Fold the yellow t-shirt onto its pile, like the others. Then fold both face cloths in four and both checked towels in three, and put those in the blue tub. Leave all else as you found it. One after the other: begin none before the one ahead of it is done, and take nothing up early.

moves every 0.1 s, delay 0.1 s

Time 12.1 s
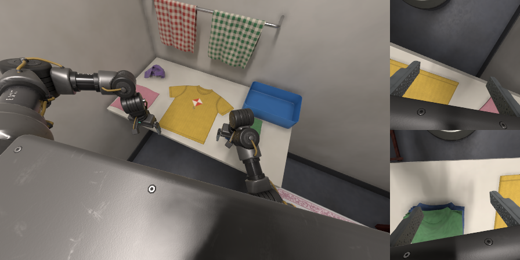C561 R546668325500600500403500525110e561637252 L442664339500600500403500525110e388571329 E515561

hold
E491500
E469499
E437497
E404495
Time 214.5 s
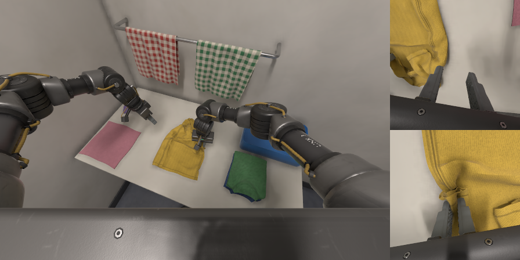C556 R513687349501600505401501515007e561592321 L445654368530595507430516570039e391564317 E500556

hold
hold
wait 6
R501495500 L504501500499499500500
R502489500501499501500 L509502499499498501503
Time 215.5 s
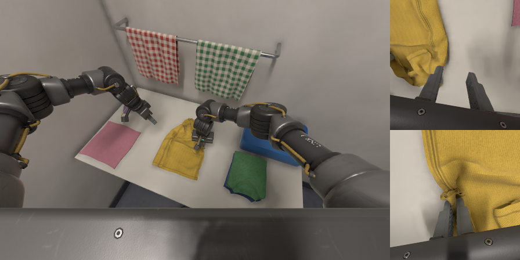C556 R513687349501600505401501515007e561591321 L445654368530595507430517570039e391565317 E500556

R504483501501498503500 L514503499499498502500
R506479501501497504500 L518504498498497503505
R507481501502496504500 L522505497498496504500
R508488500502495504500 L523506497498496504500e522500510
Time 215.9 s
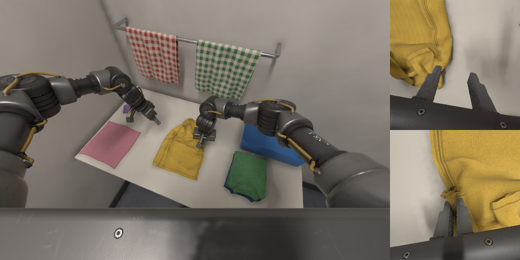C556 R515679349497600507401496511007e570588323 L452656367527596506427516566044e398566320 E500556

R509493501502491504500e522494502 L523507497499496503500
R510497501502487503500 L523507497499496502500
R512500500502486502500 L522507497499496502500
R514501499502486502500 L523507497500497503500
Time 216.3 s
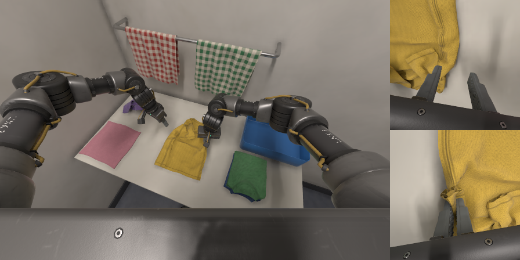C556 R519676349491599509400491496007e579586323 L462658366522597506422514561044e407567324 E500556

R515500500503485503500 L523508496500497503500
R516500500503485503500 L523508496499497503500
R517500500502486503500 L523508496499496502500
R518500500502486503500 L523509496499496502500
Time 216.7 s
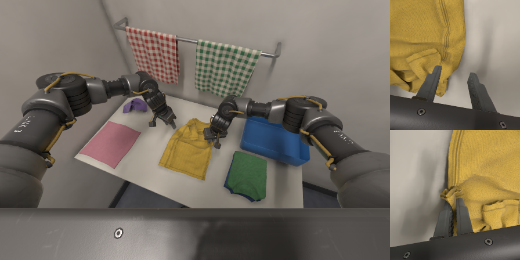C556 R525676349485598510404488474007e590585322 L472662365518598505419511557044e417570326 E500556

R519499499503485502500 L522510496499497503500
R520499499503486502500 L522509496500497503503
R521500499502487502500e522492495 L521509496500497502500
R519500499502488502500 L518508496500497502500
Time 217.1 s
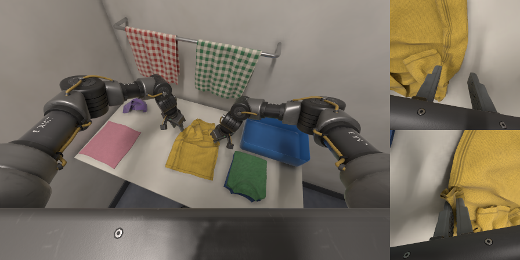C556 R534676349480597510412487454007e600583319 L481666363514599505416509553044e427574327 E500556

R515500500501490502500 L514507497500498502500
R511500499501493501500 L509505498500499501500
L505502499
hold
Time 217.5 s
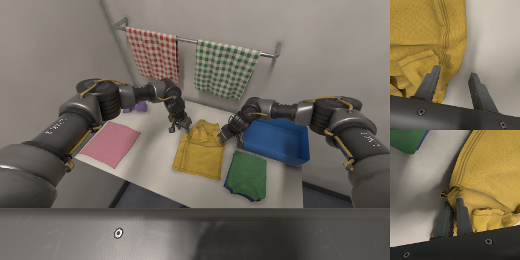C556 R539677349476597510419486443006e605582317 L487669362512599505414507551047e433575327 E500556

hold
R500500500
hold
hold
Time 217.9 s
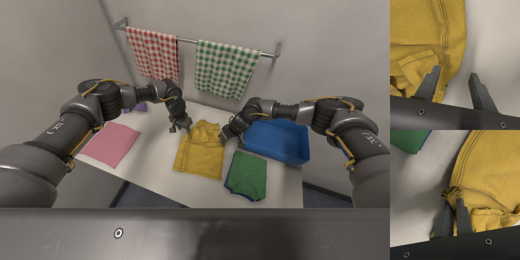C556 R540677349476597510419486443006e605582317 L487669362512599505414507551047e433575327 E500556

hold
hold
R500500500500499502500 L505500499499498500500
R500501500501499503500 L511500499499496500503
R501502500501500504500 L518501499499494499500
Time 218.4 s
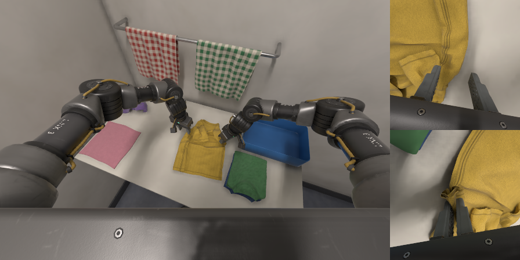C556 R540677349474596510420484442006e607582317 L490669362512599505413508548050e436576327 E500556

R500503499502500505500 L522501499499492499505
R500503499502500506500 L524502498498490498500
R500503500503500507500 L525503498498490498503
R500503500503500507500 L524505499498490498500
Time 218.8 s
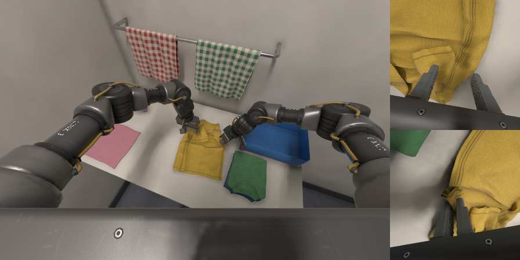C556 R540678349466593513421479442006e611585313 L499670361513599504407511536058e444578326 E500556

R500503500502499507500 L523506499498489498504e523503496
R499503500502499507500 L520506499498489499500
R500503500503500507500 L516505500499490499500
R500502499 L510504499499494499500e509512494
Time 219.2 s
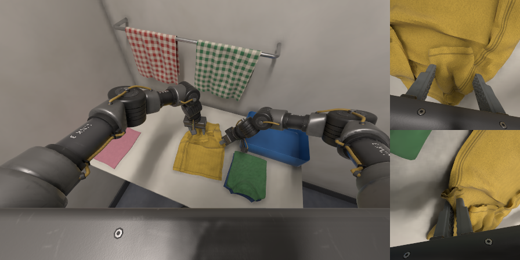C556 R539680349457589516424473441006e615588309 L508673361515599503403514520062e454580324 E500556

Le502515494
R499499500500500501500 Le499515494
Le498516493
Le499517492
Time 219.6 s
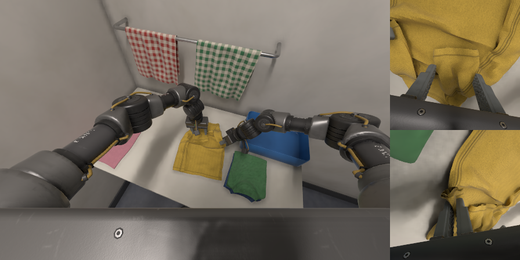C556 R540680349455588516424472441006e617588308 L509673361515599503403515518062e455587321 E500556

R500500500 Le501516492
Le501513493
Le501514492
Le501515491
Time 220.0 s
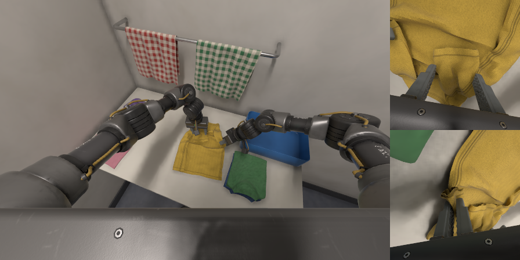C556 R540680349455588516424472441006e616588308 L509673361515599503403515518062e455593318 E500556

Le501514491
Le502514491
Le503515490
Le503515489
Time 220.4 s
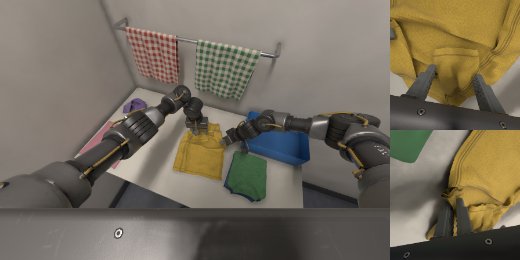C556 R540680349455588516424472441006e616588308 L509673361515599503403515519062e456599314 E500556

Le503515489
R500500500 Le504515488
L501500500501500500503e505515487
R500501500501500502500 L504503500500498500500e507510490
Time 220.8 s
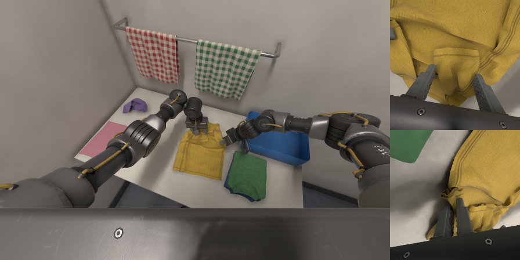C556 R540680349455588516424472441006e616588308 L509673361516599503403515519065e458606309 E500556

R500503499502500504500 L509508500499495501500
R500504499502500505500 L512513499499494502500
R500504500501500505500 L511517500500496504500
R501504501501500504500 L509519500500498504500
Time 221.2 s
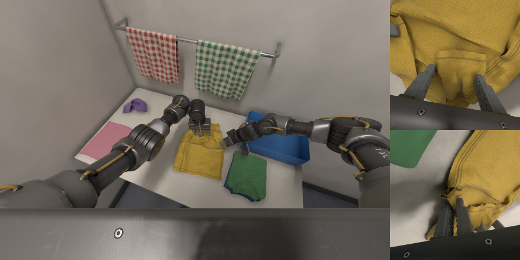C556 R539681349450585518426469440006e618590305 L513678361512599502401512512065e463605308 E500556

R500504500502500503500 L507520500500498504500
R499503500502500503500 L504517500501498503500
L502513500501499502500
R500501500500500501500 L501507500
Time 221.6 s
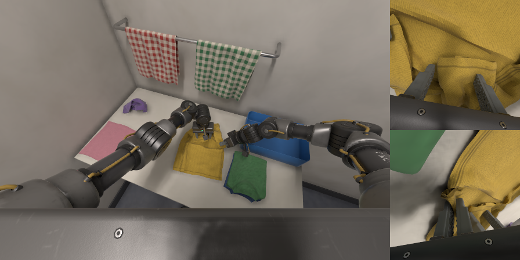C556 R539683349447582520427468440006e619592304 L515686361507600503401507509065e468603308 E500556

R500501499 L500502501500500501497
L500500501500500500509
hold
hold
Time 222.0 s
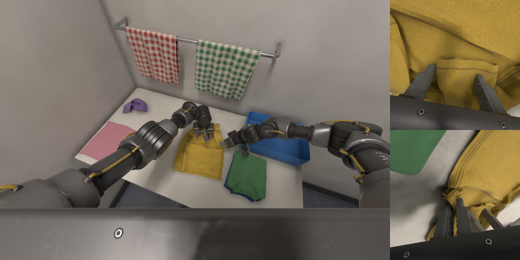C556 R540683349447582520427467440006e619592303 L515686361507600503401507509064e469602308 E500556

hold
hold
L500501500501500502500
L500502500502499504500
hold
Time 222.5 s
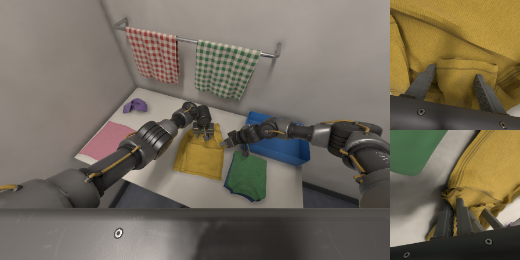C556 R540683349447582520427467440006e619592303 L515687361505600504401505509064e470602308 E500556

L500500500501500501500
hold
hold
L500500500500500500492
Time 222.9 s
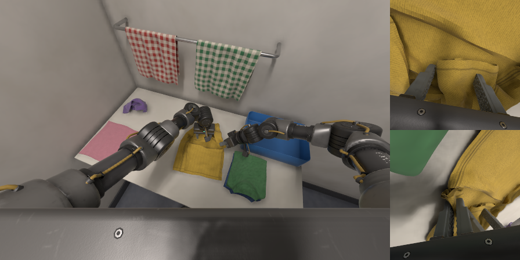C556 R540683349447582520427467440006e619592303 L515687361503600505400503509064e469603307 E500556

hold
hold
hold
L500500500500500500493
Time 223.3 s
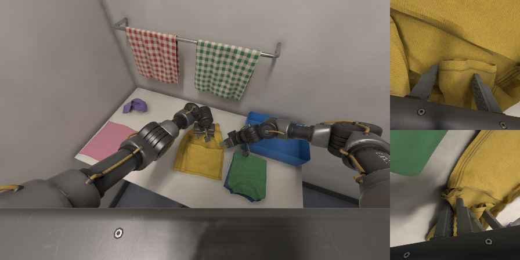C556 R540683349446582520427467440006e619592303 L515687361503600505400503509056e470602308 E500556

hold
R500500500500499501500 L500500500500500500497
hold
L500500500500500500494
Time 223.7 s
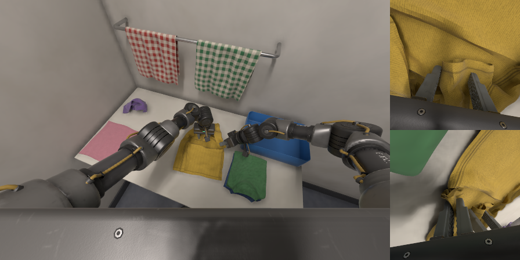C556 R540683349446582520428467439006e619592303 L515687361503600505400503509046e470602308 E500556

hold
hold
hold
L500500500500500500493
hold
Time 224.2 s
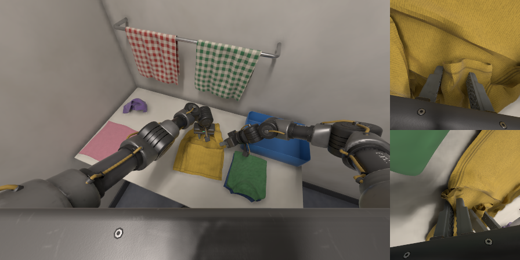C556 R540683349446582519428467439006e619592303 L515687361503600505400503509033e470602308 E500556

L500500499500500500497
hold
hold
hold
